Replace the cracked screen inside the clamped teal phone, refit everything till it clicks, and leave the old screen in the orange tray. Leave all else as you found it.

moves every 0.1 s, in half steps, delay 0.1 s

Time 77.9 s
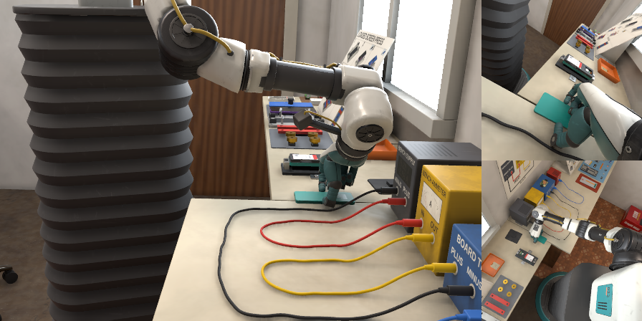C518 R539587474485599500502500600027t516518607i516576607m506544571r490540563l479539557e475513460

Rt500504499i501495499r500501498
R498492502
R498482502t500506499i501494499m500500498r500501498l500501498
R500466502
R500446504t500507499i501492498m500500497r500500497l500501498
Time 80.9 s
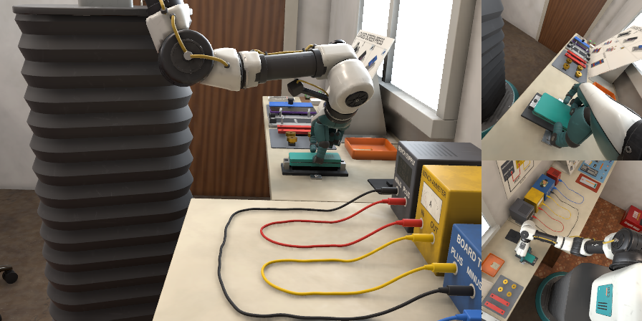C518 R539579515485599505502496600027t517518607i517576608m507545563r490543556l478542551e472522483

R498506500
R498514500
R498520500
R498524502
R498528502
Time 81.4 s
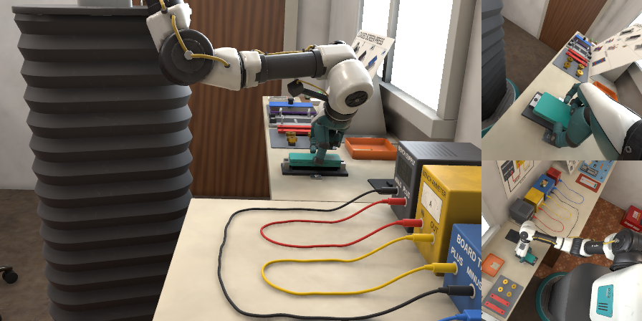C518 R540580514485599503502497600027t518519606i517576606m507545563r490543556l478542551e472521484

hold
R496524501
R496518501
R496510501
R496502501
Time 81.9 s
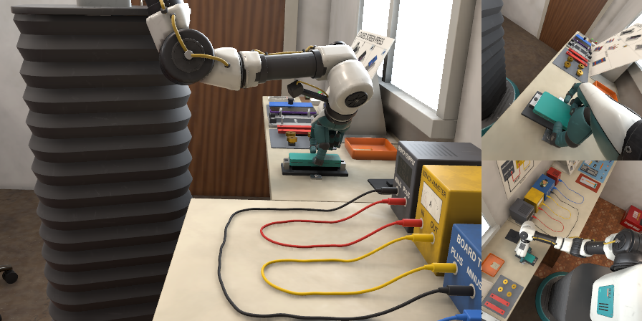C518 R540580514486599503501497600027t518519606i517577606m507545563r490543556l478542551e473521484

R496498501
R496496501
R498498502
hold
hold
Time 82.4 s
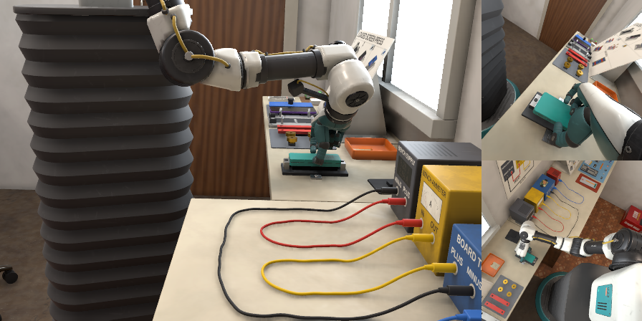C518 R540580514485599503502497600027t517519607i517576607m507545563r490543556l478542551e472522483

R498494502
R498492502
R498492502
hold
hold
Rt500505499i501494499
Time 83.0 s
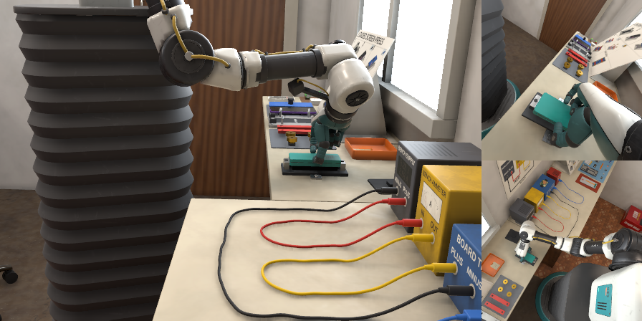C518 R539580514484599503502497600027t517519607i516576608m507545563r490543556l478542551e472522483

R498498500t500500499i500499500
Rt499498501i500502500
R498498500t499496503i499505503
Rt499491508i499508508m500499503r500499502l500500501
R500494502t499493507i499507508m500499507r500497503l500500503
R500478502i499503504m500498507r500498506l501498505
R496458501498500498500i500500501m500499507r500499504l501499503
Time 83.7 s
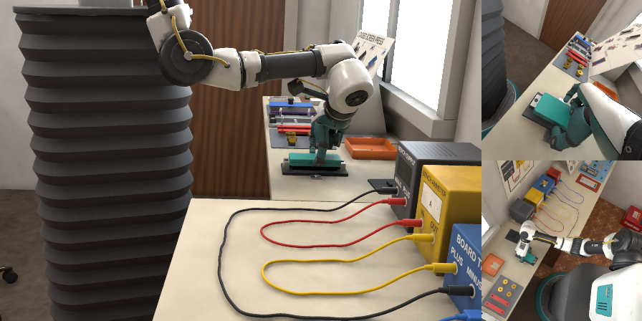C518 R539580514485599503502497600038t516511614i515584615m507544566r490542558l478542552e472522483

R486444500497500492500m500500505r500500503l501498504
R476442501498500486500r500500502
R467440504499500480500r500500502l501499503
R463446503497500475500m500500501r500500502l500500502
R468458502497500479500r500500502
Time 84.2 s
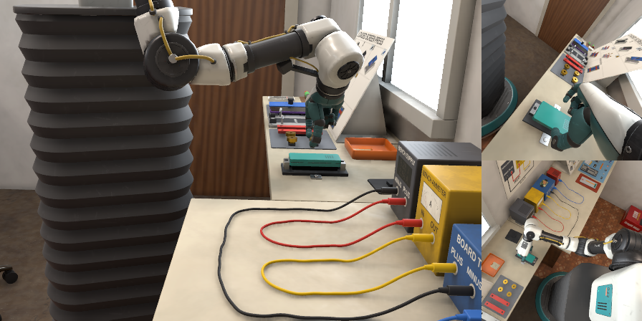C518 R536567514494600501502499600039t515510615i515584616m507544573r490540563l479539558e464523479

R478472501498500486500r500500502
R490486503
hold
R502498502
hold
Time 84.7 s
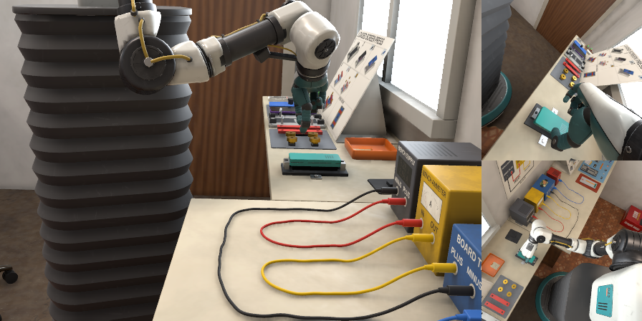C518 R531561515506600500502500600039t515510615i515584616m507543574r490540566l478539559e455524476

hold
hold
hold
hold
hold
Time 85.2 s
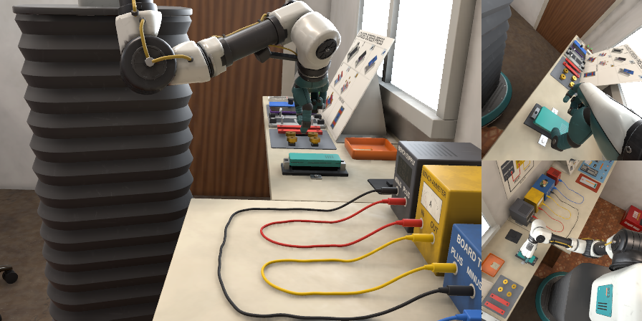C518 R532561515505600500502500600039t515510615i515584616m507543574r490540566l478539559e456524476

hold
hold
hold
hold
hold
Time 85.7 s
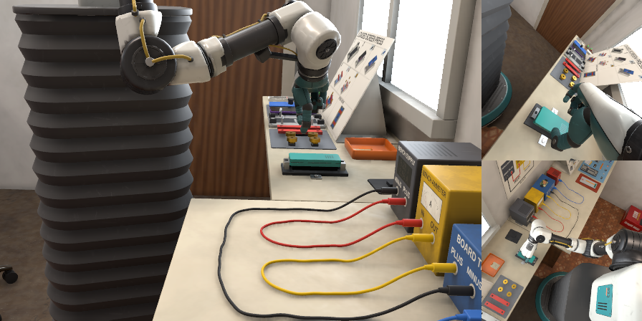C518 R532561515505600500502500600039t515510615i515584616m507543574r490540566l478539559e456524476

done
